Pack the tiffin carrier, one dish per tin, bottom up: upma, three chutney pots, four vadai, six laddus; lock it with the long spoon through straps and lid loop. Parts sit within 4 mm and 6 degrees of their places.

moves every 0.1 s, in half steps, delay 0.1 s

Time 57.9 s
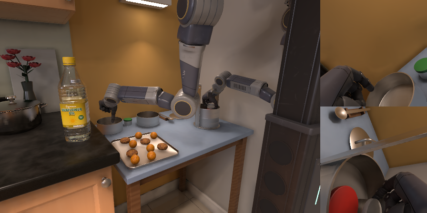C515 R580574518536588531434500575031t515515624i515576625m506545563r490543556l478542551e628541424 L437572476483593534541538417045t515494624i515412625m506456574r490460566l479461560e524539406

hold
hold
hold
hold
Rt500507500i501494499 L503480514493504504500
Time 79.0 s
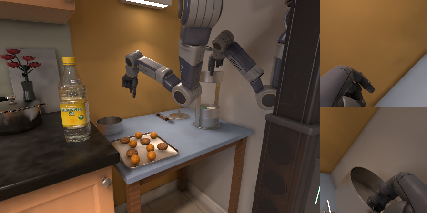C515 R570519494506592539515461591000t515542623i523553625m506553625r489543556l478542551e614539435 L462547500494598516534517408041t515492625i515415626m506456574r490460566l478461560e527532423

hold
R501510501504500499500
R501522501507500499500
R503532500506500500500
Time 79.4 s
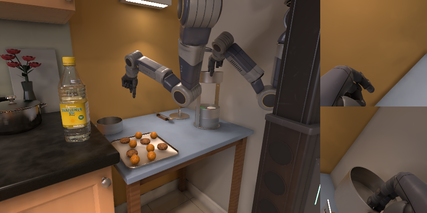C515 R570521495507591540514459590000t515542623i523553625m506553625r489543556l478542551e615540434 L462547500494598516534517408041t515492625i515415626m506456574r490460566l478461560e527532423

R503540500
R501558499500500500500
R501576499499500499500
R501590499497500497500
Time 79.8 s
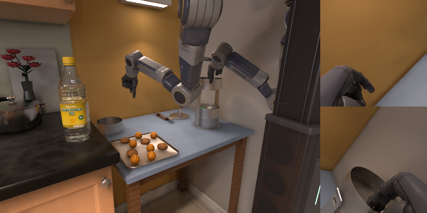C515 R570532495507591541514458590000t515542623i523553625m506553625r489543556l478542551e622541428 L462547500494598516534517408041t515492625i515415626m506456574r490460566l478461560e527532423

R501594499496500499500
R500582497496500499500
R501564499497500497500
R501542499499500499500
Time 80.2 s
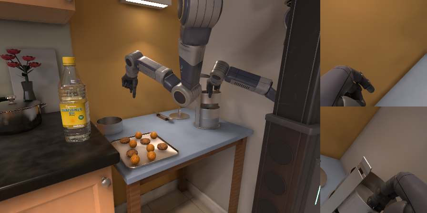C515 R570551495508592538513461591000t515542623i523553625m506553625r489543556l478542551e630542421 L462547500494598516534517408041t515492625i515415626m506456574r490460566l478461560e527532423

R501524499
R500512500
R499506501501500501500
R500506500t508544469i493472483
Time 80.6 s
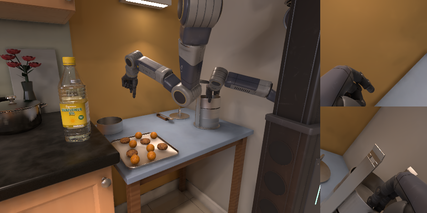C515 R570557496509592538513461591000t515542623i523553625m506553625r489543556l478542551e631541420 L462547500494598516534517408041t515492625i515415626m506456574r490460566l478461560e527532423

R501510496
R503508494
hold
hold
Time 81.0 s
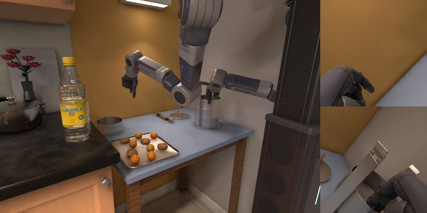C515 R570558495508592538514461591000t515542623i523553625m506553625r489543556l478542551e632541419 L462547500494598516534517408041t515492625i515415626m506456574r490460566l478461560e527532423

hold
Rt503525488i496485493m499486491 L499508473497506503500
Rt500499500i500499500m500499500 L495518443496514504500
Rt500498500i501501500m500501500 L492528419493520507500
Rt501498500i503502500m500502500 L490532404490524507500
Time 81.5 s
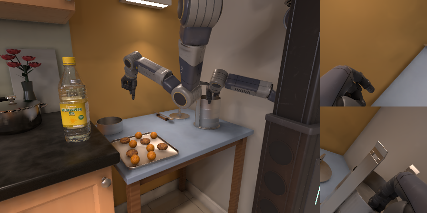C515 R570558495508592538514461591000t515541623i520554625m506553625r489543556l478542551e632541419 L462549494493599515529516406041t515492625i515415626m506456574r490460566l478461560e527534419

Rt500498499i501503499m500503499 L491536398490524507500
R500496500t500493500i500508499m500509499r500499502l500499501 L492538399490524507500
R500478500t500486501i500513500m500512500r500500504l501497503 L495538399489524508500
R501462499t500489501i500510500r500499504l500499504 L496538398489526508500
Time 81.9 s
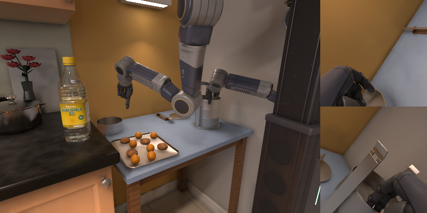C515 R570558495508592538514461591006t515537623i523558625m506558625r489543556l478542551e632541419 L459557473489599509511510401041t515492625i515415626m506456574r490460566l478461560e526538407

R504468496493492498500t500494501r500498506l501499503 L498538400490526507500
R506484492486482497500i500501500m500501500r500498505l501499506 L498534405490522507500
R510496485483476497500i500500501r500499504 L500528425493518507500
R513502476480474497500 L502518448496512504500
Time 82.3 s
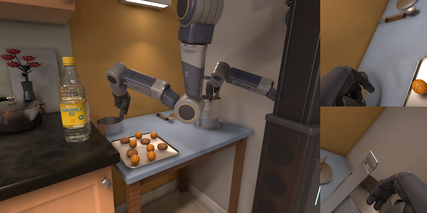C515 R570552495507594534507466594026t515526624i523567625m506567625r490541563l478539556e631541420 L458566451485599504492503400041t515492625i515415626m506456574r490460566l478461560e527541397

R518510469479474495500i500499500r500500502 L502508473496506501500
R521516461479472495500
R522520454479472495500
R524524450480472497500 L503500500500500500500
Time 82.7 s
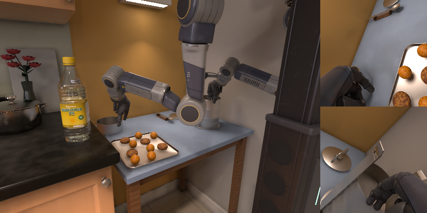C515 R573555487505598520487481597025t515526624i523567625m506567625r490540566l479539559e636540414 L458568444483598502486500401041t515492625i515415626m506456574r490460566l478461560e528541395

R525530442480472497500
R528536440479472495500
R529538435479472495500
R530540433477474497500 L501498499
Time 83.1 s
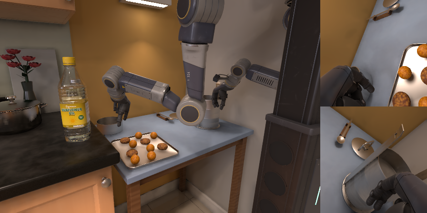C515 R578561475505600505465497594025t515526624i523567625m506567625r490540566l479539559e645537404 L458568444483598502486500401041t515492625i515415626m506456574r490460566l478461560e528541395

R528542431477474497500
R528542434480474497500
R524534447486480497500
R516522462490488498500
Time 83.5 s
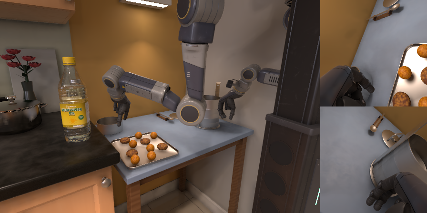C515 R584571460508599491447512584025t515526624i523567625m506567625r490540566l479539559e654531394 L458568444483598502486500401041t515492625i515415626m506456574r490460566l478461560e528541395

R510512479494494497500
hold
R501500499500500500500
hold
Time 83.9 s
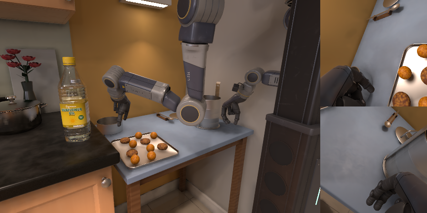C515 R587574455511599487443517580025t515526624i523567625m506567625r490540566l479539559e657528392 L458568444483598502486500401041t515492625i515415626m506456574r490460566l478461560e528541395

hold
hold
hold
L501500499
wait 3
B499496495
B493486481
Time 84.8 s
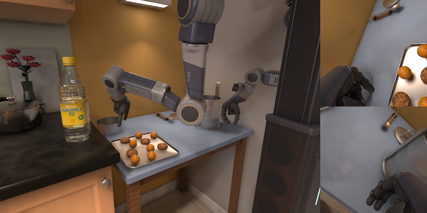C515 R587574455510599487443517580025t515526624i523567625m506567625r490540566l479539559e657528392 L458568444483599502486500401041t515492625i515415626m506456574r490460566l478461560e528541395

B486474463
B481465451
B479463448
B482468456
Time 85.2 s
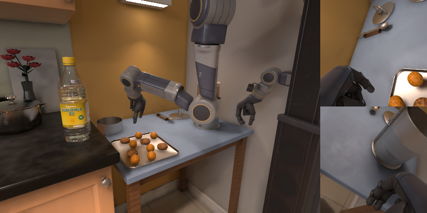C515 R608574452509599485453517586025t515526624i523567625m506567625r490540566l479539559e668528383 L479569456483599504475500403041t515492625i515415626m506456574r490460566l478461560e540541398

B489480472
hold
hold
hold
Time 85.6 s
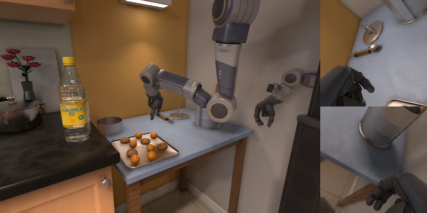C515 R622574448507599485459516590025t515526624i523567625m506567625r490540566l479539559e678528374 L494568462483598506468500405041t515492625i515415626m506456574r490460566l478461560e552541401

hold
hold
hold
hold
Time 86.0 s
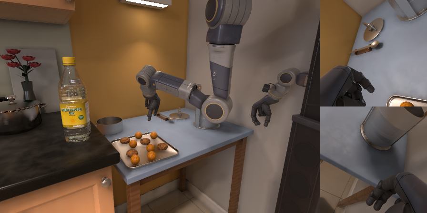C515 R620574449508599485459517589025t515526624i523567625m506567625r490540566l479539559e678528374 L492568462484598505468500405041t515492625i515415626m506456574r490460566l478461560e551541401

hold
hold
hold
L506500486500498492500
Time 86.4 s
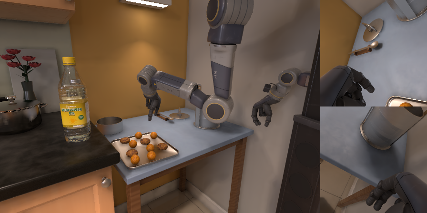C515 R620574449508599485459517590025t515526624i523567625m506567625r490540566l479539559e678528374 L492569462484599505468500405041t515492625i515415626m506456574r490460566l478461560e552541401

L513502471500496486500
L516506459500494477500
L515508452499492470500
L514512451498490466500
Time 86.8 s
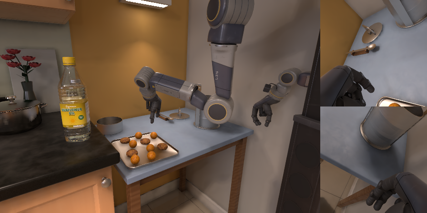C515 R621574449508599485459517590025t515526624i523567625m506567625r490540566l479539559e678528374 L495570456497600505472504404041t515492625i515415626m506456574r490460566l478461560e552541399

L515516452498490466500
L516518454498490466500
L515522452496490467500
L512530455495490469500
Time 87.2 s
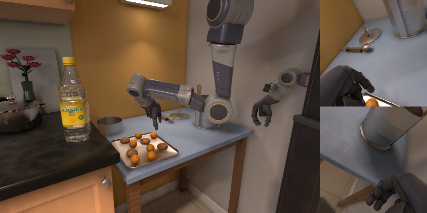C515 R620574449508599485459517590025t515526624i523567625m506567625r490540566l479539559e678528374 L499573445522597504481508402041t515492625i515415626m506456574r490460566l478461560e551541400

L511536459495490469500
L508540468495492469500
L505542476493492470500
L503536486495494477500
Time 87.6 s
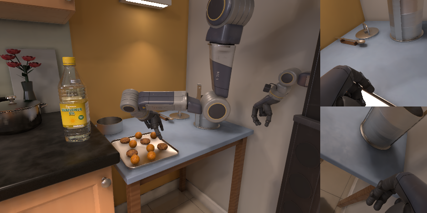C515 R621574449508599485459517590025t515526624i523567625m506567625r490540566l479539559e678528374 L502581437544590503490508401041t515492625i515415626m506456574r490460566l478461560e549541403

L502526493496496484500
L500512497
hold
L501498499500500500500
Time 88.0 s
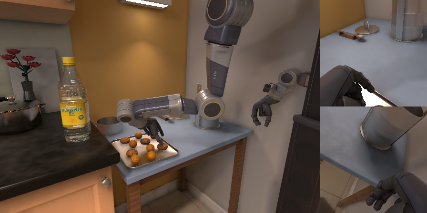C515 R620574449508599485459517590025t515526624i523567625m506567625r490540566l479539559e678528374 L502586436553585502494507400041t515492625i515415626m506456574r490460566l478461560e545540406

hold
L501502499t500499500i500503500
L501524499t500498500i500504500
L501544499i500504500
L501544499i500505500
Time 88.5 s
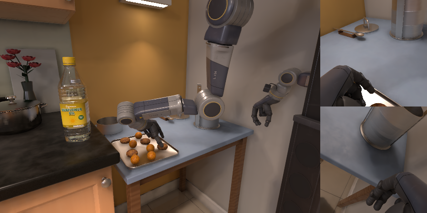C515 R621574449508599485459517590025t515526624i523567625m506567625r490540566l479539559e678528374 L503590436554584502494507400039t515491625i515418626m506456574r490460566l478461560e545540406

L501534499501500501500t500498500i500505500
L501518499i500505500
Lt500497500i500505500
Li500506500
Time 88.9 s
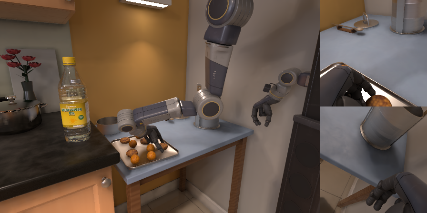C515 R621574449508599485459517590025t515526624i523567625m506567625r490540566l479539559e678528374 L502595436553585502493507400034t517489625i515423626m506456574r490460566l478461560e544540407

Lt498496500i500506500
Li500506500
Li500506500
Lt498499499i500503499
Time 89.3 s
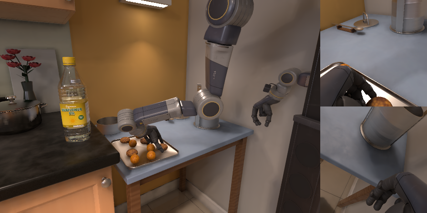C515 R621574449508599485459517590025t515526624i523567625m506567625r490540566l479539559e678528374 L502595436553585502493507400031t517489625i515429626m507456574r490460566l478461560e544540407

L501500499t498494499i501506498m500500498r500500498l501500498
L503490497m500500497r500500497l501500497
L504472499503500500500t499492499i501506499m500500497
L517452503507498499500m500500497r500500497l500500497
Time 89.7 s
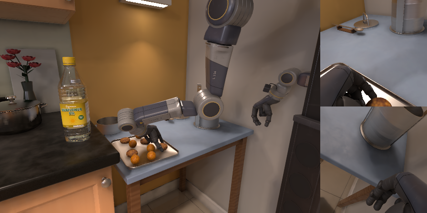C515 R620574449508599485459517590025t515526624i523567625m506567625r490540566l479539559e678528374 L503594436553585502493507400030t515488624i515431625m507456572r490460564l479461558e544540407

L534440509511494497500t501493500m500500497r500500497
L556434512513494499500m500500497l500499498
L570428518516500499500
L580428523516508496500t501494500m500500498r500499498l500499499
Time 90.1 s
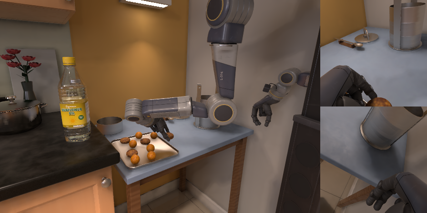C515 R620574449508599485459517590025t515526624i523567625m506567625r490540566l479539559e678528374 L511581439553584510496515401028t516487624i515431625m507456568r490460561l479460555e553541397

L583432526514516495500
L586436528514520495500
L584438533511522495500
L586442537509522495500
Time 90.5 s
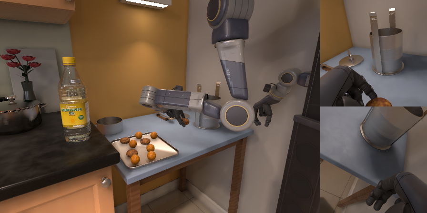C515 R621574449508599485459517590025t515526624i523567625m506567625r490540566l479539559e678528374 L530566445557582512485525404028t516486625i515431625m507456567r490459559l478460554e558540378

L586446540507524496500
L585450545506524497500
L585454548504526499500
L584460555501528499500t502497500i500503500
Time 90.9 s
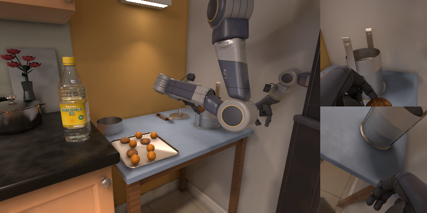C515 R621574449508599485459517590025t515526624i523567625m506567625r490540566l479539559e678528374 L549555454560580504468529410027t516486625i515432625m507456567r490459559l478460554e557539374

L584466561499528499500t502496500m500500501r500500501
L581468567499530501500t501497500
L575470572497530503500t500494499i500506499
L566470580494532506500
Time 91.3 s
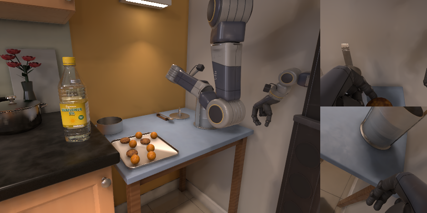C515 R621574449508599485459517590025t515526624i523567625m506567625r490540566l479539559e678528374 L567547467559580490448528419027t518486625i515431626m507456567r490459560l478460554e553541387

L556468587494534508500
L541468594494534508500t500494500i501507499
L524470597494532508500t500493500i501508499e503448644
L508480595496532510500m500500499r499499499
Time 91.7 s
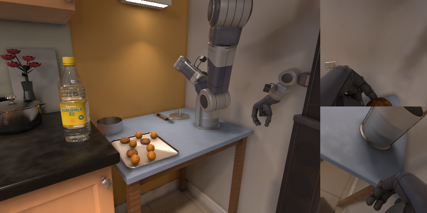C515 R621574449508599485459517590025t515526624i523567625m506567625r490540566l479539559e678528374 L577541487549582471427520434026t517486625i515432626m507456567r490459560l478460554e552538416

L503496586496530510500t500493499
L497526566497528511500l500500499
L498550544497526511500
L500554523497522508500
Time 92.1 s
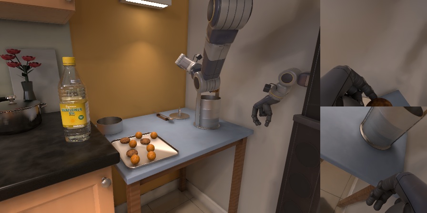C515 R621574449508599485459517590025t515526624i523567625m506567625r490540566l479539559e678528374 L577544503534584457413511453026t517485624i515433626m507456566r490458559l478460554e550523441

L501544507498516507500
L501524499
L500506497t500494500i501506499
Lt500495500i501505499m500500501r500500501l501500501
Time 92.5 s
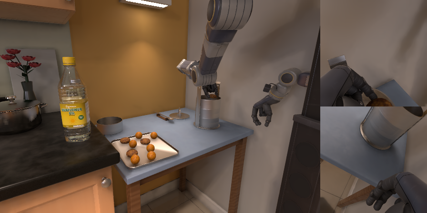C515 R621574449508599485459517589025t515526624i523567625m506567625r490540566l479539559e678528374 L577551505526584453408507461025t517485624i515433626m507456566r490458559l478460553e548517447

hold
Lr500501501
hold
L504510499
L510532502
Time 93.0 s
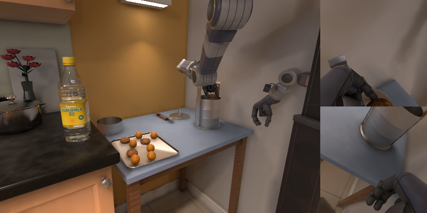C515 R621574449508599485459517589025t515526624i523567625m506567625r490540566l479539559e678528374 L577551505527584454408507461026t517485625i515433626m507456567r490459560l479460554e548518447

L510548502
L504552501
L500546500501500501500
L499532499
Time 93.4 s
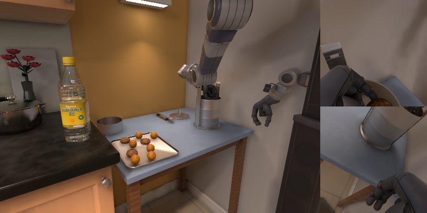C515 R621574449508599485459517590025t515526624i523567625m506567625r490540566l479539559e678528374 L579561506527584453408507461026t517485625i515433626m507456567r490459560l479460554e548517447

L500518497
hold
hold
Lt499496500i500504499m500500501
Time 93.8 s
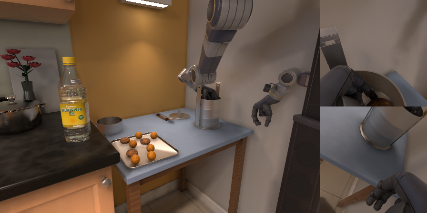C515 R621574449508599485459517590025t515526624i523567625m506567625r490540566l479539559e678528374 L579565506526585454408507461026t518485625i515433626m507456567r490459560l479460554e548517448

Lt500499500i500501500m500500501
Lt500501500i500499500m500500499
L500496500t500502500i500498500m500500499
L501474499t500504500i500497500
L500448497t500504500i500496500
L499434496t499510500i500484500m500500504r500500502l500500502
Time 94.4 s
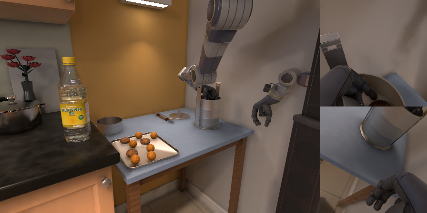C515 R621574449508599485459517589025t515526624i523567625m506567625r490540566l479539559e678528374 L579562506526585454408507461030t518488625i515430626m507457567r490459560l479460554e548517448

L499426496500498500500t498507499i500485499m500500505r500501504l500500503
L496416490500490503500t498502499m499500506r500501505
L489408483500482508500t498497499
L483408477500474514500t499497500i500499500l500500502
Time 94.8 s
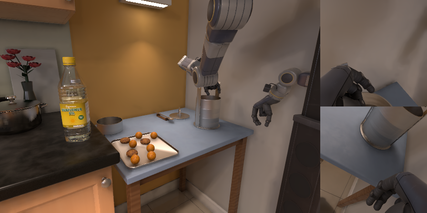C515 R621574449508599485459517589025t515526624i523567625m506567625r490540566l479539559e678528374 L578545505527586456410505456044t516494624i515415625m506457572r490460564l478460557e549518446

L482408473500470517500m500500501r500500501
L479410470500468520500e493506496
L475412468498468521500l501501501e453500498
L465418464500470520500e411492497
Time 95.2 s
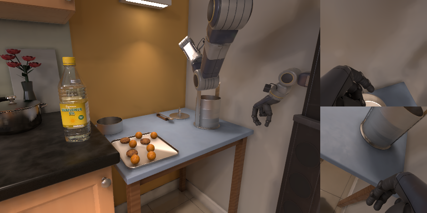C515 R621574449507599485459517589025t515526624i523567625m506567625r490540566l479539559e678528374 L573525500524589462423494437042t515492624i515414625m506457574r490460566l478460559e550522443

L454430458501470521500e390482492
L440448455500468523500e386478485
L430464453498468521500e387474475
L426480452498470521500e396474464
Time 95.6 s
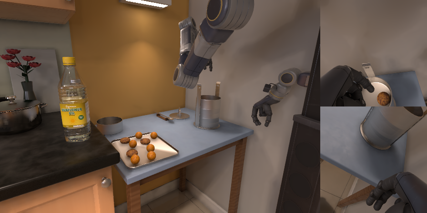C515 R621574449508599485459517589025t515526624i523567625m506567625r490540566l479539559e678528374 L562512491517593468442483420042t515492624i515414625m506457574r490460566l479461559e528519441

L422492453500470523500e407476456
L419502456500470523500e420480449
L419510459500470523500e430482445
L420516460498472524500e440484441
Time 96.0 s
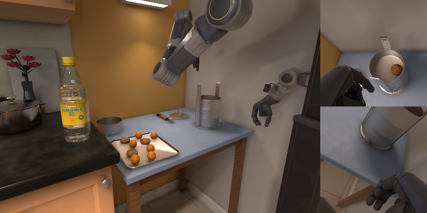C515 R621574449508599485459517589025t515526624i523567625m506567625r490540566l479539559e678528374 L544511482508595471466475409042t515492624i515414625m506457574r490460566l479461559e507514431

L421520462498472524500e445482437
L421522462498470524500e442474431
L423526460498470524500e442466425
L426528460497472525500e445458423
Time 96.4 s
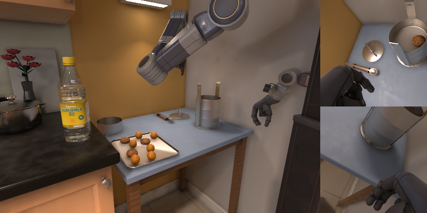C515 R621574449508599485459517589025t515526624i523567625m506567625r490540566l479539559e678528374 L526516474497595470492470405042t515492624i515414625m506457574r490460566l479461559e494510417

L427532459497472525500e449450421
L430534459497472525500e456446423
L431536458497472525500e463440427
L434540458497470525500e474450436
